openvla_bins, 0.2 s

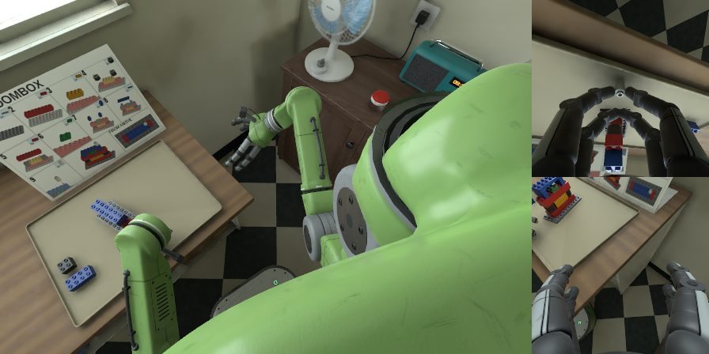R -90 -99 752, -71 29 64, 6 -88 46, 126, tips 18 -74 146, 18 74 147, -18 74 147, -18 -74 147. L -317 185 691, -35 27 90, -47 78 -41, 12, tips 18 13 146, 18 -15 146, -18 -7 147, -18 5 146. Base. Camera 1534, 0 -46 -89

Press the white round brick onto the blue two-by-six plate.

128 128 128 128 128 128 255 128 128 128 128 128 128 128 128 128 128 128 128 128 128 128 128 128 128 0 128 114 120 128 147 115 128 146 113 128 109 113 128 128 128
